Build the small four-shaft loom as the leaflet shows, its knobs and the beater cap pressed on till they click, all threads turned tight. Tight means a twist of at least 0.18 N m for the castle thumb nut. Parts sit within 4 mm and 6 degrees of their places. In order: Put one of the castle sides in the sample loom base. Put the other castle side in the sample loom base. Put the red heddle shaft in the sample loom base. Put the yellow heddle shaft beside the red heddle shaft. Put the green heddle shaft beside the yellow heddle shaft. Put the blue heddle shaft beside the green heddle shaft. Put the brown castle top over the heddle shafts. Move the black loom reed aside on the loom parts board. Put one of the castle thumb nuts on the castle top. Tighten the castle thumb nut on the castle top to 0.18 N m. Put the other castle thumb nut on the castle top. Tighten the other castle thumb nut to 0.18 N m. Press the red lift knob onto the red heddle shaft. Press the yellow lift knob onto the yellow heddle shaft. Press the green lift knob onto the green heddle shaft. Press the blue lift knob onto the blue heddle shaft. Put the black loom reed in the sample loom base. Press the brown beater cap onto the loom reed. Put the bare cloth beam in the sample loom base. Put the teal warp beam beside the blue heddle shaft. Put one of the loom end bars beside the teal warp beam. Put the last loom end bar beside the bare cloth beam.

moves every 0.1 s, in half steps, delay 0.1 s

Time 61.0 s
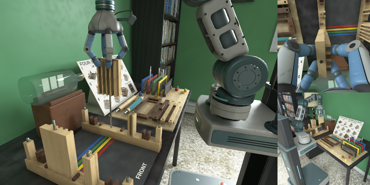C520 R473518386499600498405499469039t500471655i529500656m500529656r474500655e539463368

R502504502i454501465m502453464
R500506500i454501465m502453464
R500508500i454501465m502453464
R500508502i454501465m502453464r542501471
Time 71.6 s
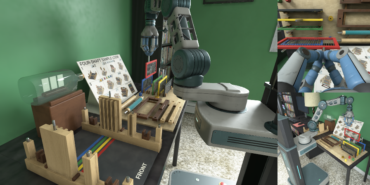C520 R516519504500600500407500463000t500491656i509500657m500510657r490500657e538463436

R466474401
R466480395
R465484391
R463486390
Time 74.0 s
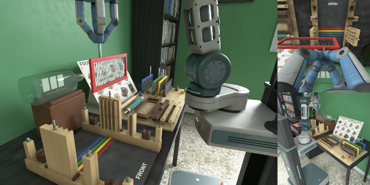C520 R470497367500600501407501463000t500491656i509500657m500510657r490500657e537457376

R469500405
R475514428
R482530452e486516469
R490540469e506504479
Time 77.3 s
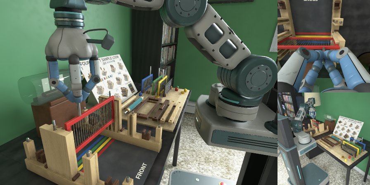C520 R462534342499600502407499463000t500491656i509500657m500510657r490500657e526480359

R500542502t499530478i456501456m498455456r546501454
R500526502t499530478i456501456m498455456r546501454
R500512500t499530478i456501456m498455456r546501454
Rt499530478i456501456m498455456r546501454
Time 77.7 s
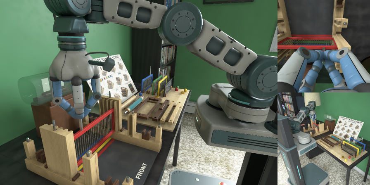C520 R462544343499600502407499463000t500491656i509500657m500510657r490500657e525490358

Rt499530478i456501456m498455456r546501454
Rt499530478i456501456m498455456r546501454
R500500500t499530478i456501456m498455456r546501454
Rt499530478i456501456m498455456r546501454
Rt499530478i456501456m498455456r546501454
Rt499530478i456501456m498455456r546501454
Rt499530478i456501456m498455456r546501454
Rt499518489i471501479m499471479r530501478
R500502500t500502499i497500498m500497498r503500498
Rt500497500i503500500m500503500r497500500
Rt500495500i505500500m500505500r496500500
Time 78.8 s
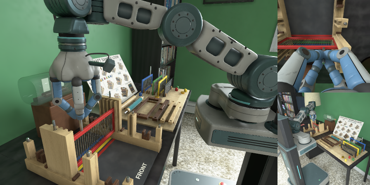C520 R462544343498600502407499463003t500489657i510500657m500511657r488500657e525490358

Rt500492500i508500500m500507500r493500500
Rt500492500i508500500m500507500r493500500
Rt500496500i505500500m500504500r496500500
hold
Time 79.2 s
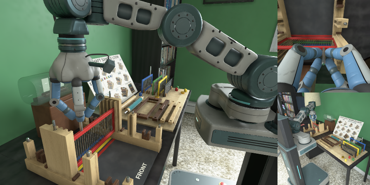C520 R462545343499600502407500463018t500481657i518500657m500518657r481500657e525490358

hold
Rt500501501i500500501
Rt500500501
hold
R500492500
R500476500m500500501
R500456504
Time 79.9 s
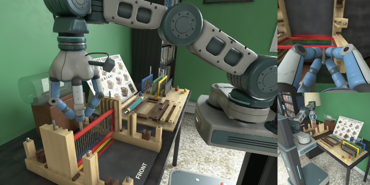C520 R462543343498600502407499463019t500481658i519500658m500519657r481500657e525489358

R503434512
R514434531
R527458559
R538486584
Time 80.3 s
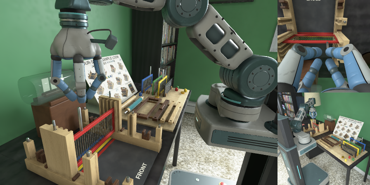C520 R464531347498600502407499463019t500481658i519500658m500519658r481500657e527478360

R544500598500500498500
R546506601
R546508603
R546510603
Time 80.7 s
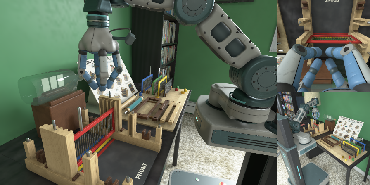C520 R473531367498600502407499463019t500481658i519500658m500519658r481500657e536476369

R546508603500500498500e543506543
R546508601e541506543
R546508601e537506544
R544508604e530508547
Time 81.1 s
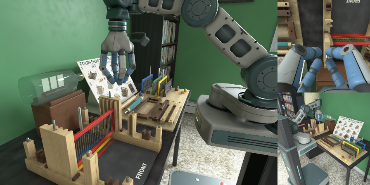C520 R484533389499600501407499462019t500481658i519500658m500519658r481500657e544477378

R546508603
R546508603
R544508604
R544508604
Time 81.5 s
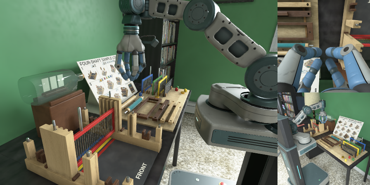C520 R493535411499600501407500462019t500481658i519500658m500519658r481500657e550479389

R546508603e519504544
R546508603e519506542
R546508601e509506545
R544508602500502500500
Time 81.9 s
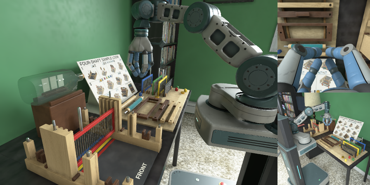C520 R503536433499600501407500462019t500481658i519500658m500519658r481500657e554481399

R544508604
R546506603500500500500e505506546
R546506603e503504546
R546508601e500506548
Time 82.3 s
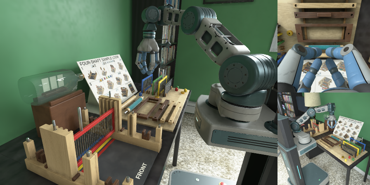C520 R513538455499600500407499463019t500481658i519500658m500519658r481500657e555482409

R544508604
R544508604
R544506604
R544508604500500498500
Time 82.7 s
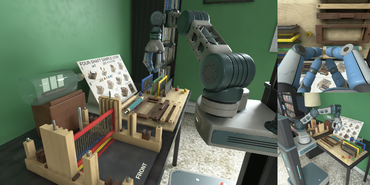C520 R523540476499600500407499463019t500481658i519500658m500519658r481500657e554483421

R546508603
R546508603
R546506603
R544506602
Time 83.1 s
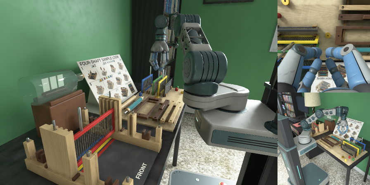C520 R533541498500600499407500463019t500481658i519500658m500519658r481500657e552484437

R542508600
R538506586
R527504561
R514502535
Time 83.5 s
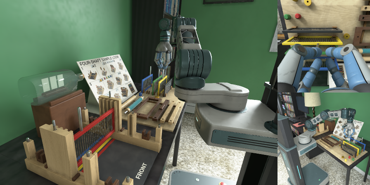C520 R543543518500600499407500463019t500481658i519500658m500519658r481500657e554486455

R504500514
hold
hold
hold
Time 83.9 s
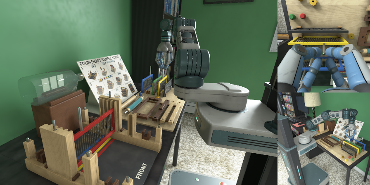C520 R544543521500600500407500463019t500481658i519500658m500519658r481500657e555487458

hold
hold
R498500498
hold
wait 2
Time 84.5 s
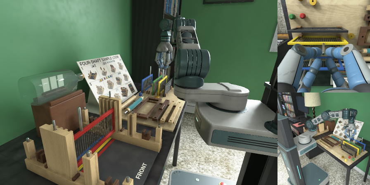C520 R543543520500600500407500463019t500481658i519500658m500519658r481500657e555487458

R500510500
R500520500
R500530500
R500534500t500505500i494500500m500494500r504500501
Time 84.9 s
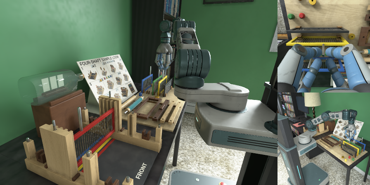C520 R543546520500600500407500463019t500481658i519500658m500519658r481500657e555489458

R498532498
R500524498t500506500i494500500m500494500r505500500
R500512500t500506500i494500500m500494500r506500500
Rt500506500i494500500m500494500r506500500
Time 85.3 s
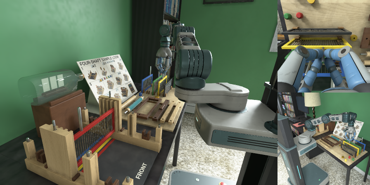C520 R543552520500600500407500463008t500487658i513500658m500513658r485500658e555495458

Rt500501499i494500499m500494499r506500499
Rt500508496i489500494m500488494r511500494
Rt500521487i471500479m500469478r530500479
Rt500531477i458500462m500456461r543500462
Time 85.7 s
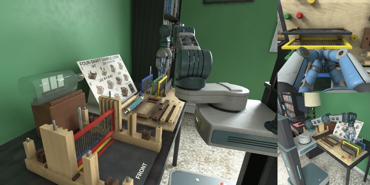C520 R543552520500600500407500463003t500489658i510500658m500511659r488500658e555495459

Rt500526482i464500471m500462469r537500470
R500490500t500525483i465500472m500463470r536500471
R500476500
R500452496
R497428490
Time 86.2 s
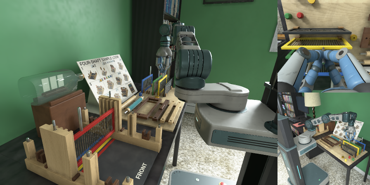C520 R543550520500600500407500463001t500490657i509500657m500510658r489500657e555493458

R492414481
R486418469t500527481i461500467m500459464r540500466
R479428456t500530477i458500461m500456458r543500460
R473438443t500533474i455500456m500453453r546500455
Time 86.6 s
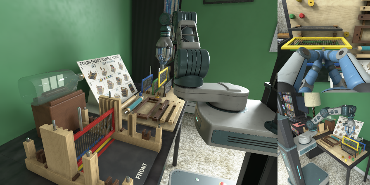C520 R541534516500600500407500463001t500490657i509500657m500510658r489500657e554477454

R466452430
R460464418
R457472408
R454478403
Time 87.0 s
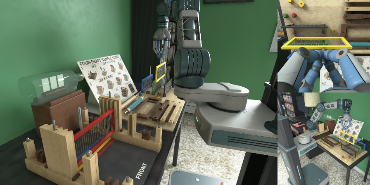C520 R534523502500600501407500463000t500490657i509500657m500510658r489500657e551467440

R452482399
R452482399
R452482399
R452482399
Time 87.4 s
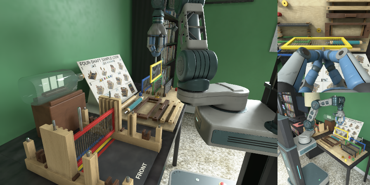C520 R524518481500600501407500463000t500490657i509500657m500510658r489500657e548462422

R452484399
R452484399
R452482401
R452482401
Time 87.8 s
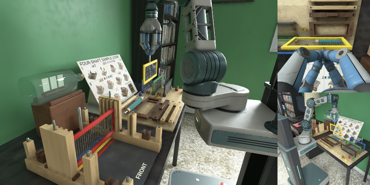C520 R514514460500600501407500463000t500490657i509500657m500510658r489500657e548458405

R460486418
R476492446t500532475m500453452
R486498469
R489500477
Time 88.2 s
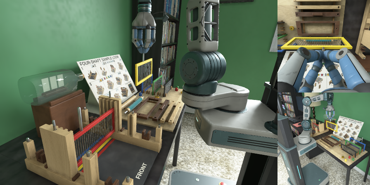C520 R505510443500600501407501463000t500490657i509500657m500510658r489500657e549455393

R487498475t500528479i460500464m499457460r542500462
R487496475t500523484i466500472m499463469r536500471
R485496478m499463469e518496484
R487496477t500524484m499463469e523498471
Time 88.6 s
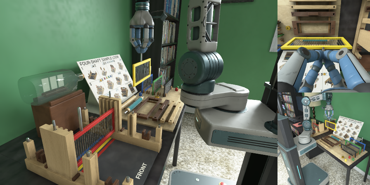C520 R503510437500600501407500463001t500490657i509500657m500510658r489500657e550454390

R486494467t500525483i464500470m499461466r538500468e520500463
R479488444t500528480i460500465m499457461r542500463e514502466
R469480427t500532475i455500457m499453452r546500455
R460480418t500530478i458500461m499456457r543500460
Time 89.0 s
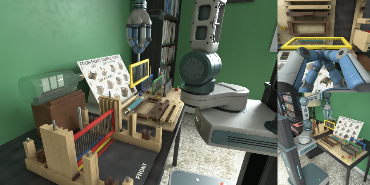C520 R499509430500600500407500463000t500490657i509500657m500510658r489500657e554454384

R455482407t500526482i462500468m499459464r539500466
R452482399t500529479i459500463m499456459r543500461
R452482401t500532476i456500457m499453453r546500455
R450482401t500532475i455500456m499453451r546500454
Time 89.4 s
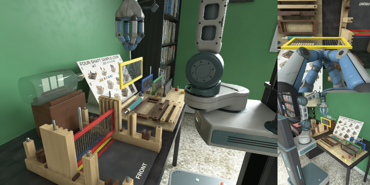C520 R490505411500600500407500463000t500490657i509500657m500509658r489500657e554454380

R450482399
R452482397
R452482399
R450482399
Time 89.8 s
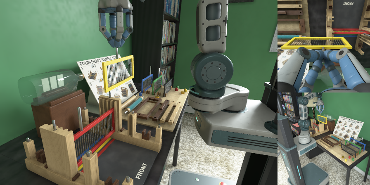C520 R480501389500600501407501463000t500490657i509500657m500509658r489500657e548455378

R450482399
R452486403
R455490407
R463504424
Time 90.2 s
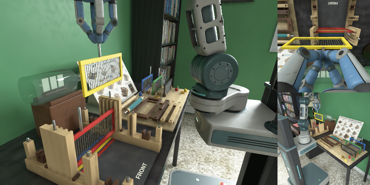C520 R469497368500600501407501463000t500490657i509500657m500509658r489500657e536458373

R473520443
R482534464
R487544477
R493546489
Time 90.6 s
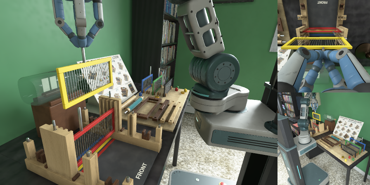C520 R463501355500600501407501463000t500490657i509500657m500509658r489500657e529462368

R498540496
R500526500
hold
Rt500531476i456499457m499453452r546499455
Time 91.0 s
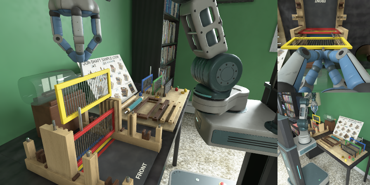C520 R462509353500600500407500463000t500490657i509500657m500509658r489500657e530461367

Rt500527482i461499466m499458461r541499464
Rt500523485i466499473m499462468r536499470
R500500500i466499473m499462468r536499470
R502504500500500502500i466499473m499462468r536499471
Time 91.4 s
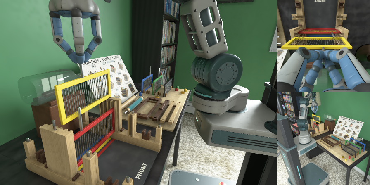C520 R462509354500600500407500463001t500490657i509500657m500509658r489500657e531461367

R502510500
R502510500500500504500
R500512500e511500493
R500510500498500502500
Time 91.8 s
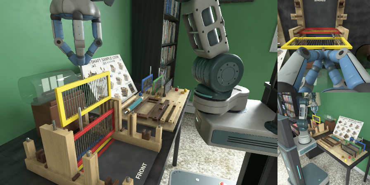C520 R462511353499600500407499463001t500490657i509500657m500510658r489500657e532461367

R502510498
R500510500i466499473m499462468r537499470
R500510502i466499473m499462468r537499470
Ri466499473m499462467r537499470
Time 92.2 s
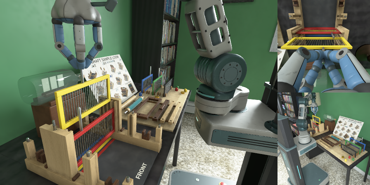C520 R462513353498600500407498463001t500490657i509500657m500510658r489500657e534460366

Ri466499473m499462467r537499470
Ri466499473m499462467r537499470
Ri466499473m499462467r537499470
R500500500i466499473m499462467r537499470
R500514498i466499473m499462467r537499470e500514482
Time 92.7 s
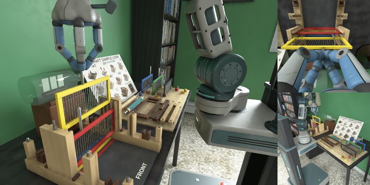C520 R462514353498600500407498463001t500490657i509500657m500510658r489500657e534460366

R500530498i466499473m499462467r537499470
R500550498t499524484i464499471m499460465r539499468
R498564504i464499470m499460465r539499467e509538461
R500576502t499524485i465499472m499461466r538499469
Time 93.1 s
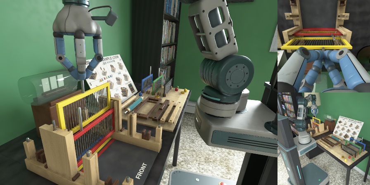C520 R462522353498600500407498463001t500490657i509500657m500510658r489500657e535462364

R506584497t499527481i461499466m499457460r541499463e510574467
R500578504t499530478i457499460m499454454r545499457
R502566502t499532476i455499456m499452450r547499453
R500548500i455499456m499453450r546499453
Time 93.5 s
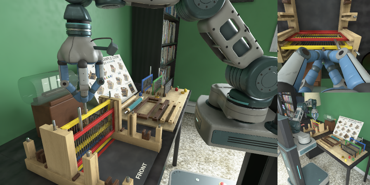C520 R462538353498600499407498463000t500490657i509500657m500509657r489500657e535474358

R500532500i456499456m499453450r546499453
R500516500t499531477i456499458m499453452r546499455
Rt499526482i461499467m499458461r541499464
Rt499523485i465499472m499461466r537499469
